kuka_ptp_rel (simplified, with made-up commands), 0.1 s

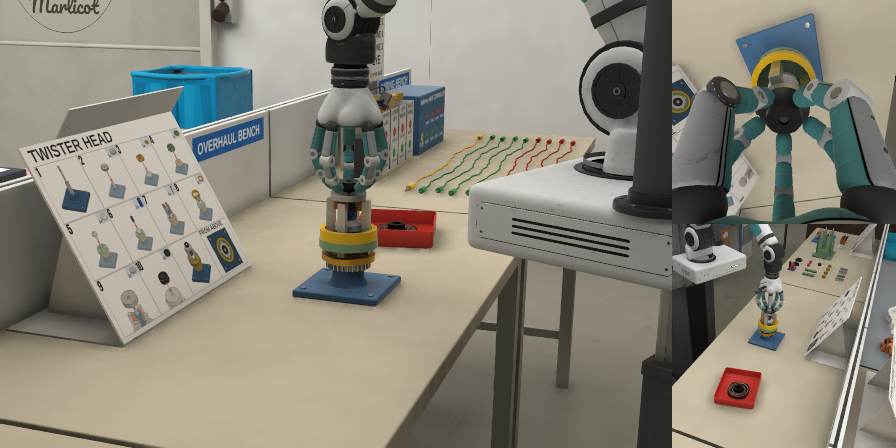R joints -2 18 116 0 46 -130, 527 20 180, 0 0 -100, -68 74 0, 41, tips 0 -29 146, 27 -9 146, 17 23 146, -17 23 147, -27 -9 146. Torso joints 745. Camera -504 1169 490, 66 -71 -24, -73 -68 1

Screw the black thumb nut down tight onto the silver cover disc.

PTP_REL {A1 -0.02, A2 0.07, A3 -0.02, A4 -0.04, A5 0.00, A6 -11.42}
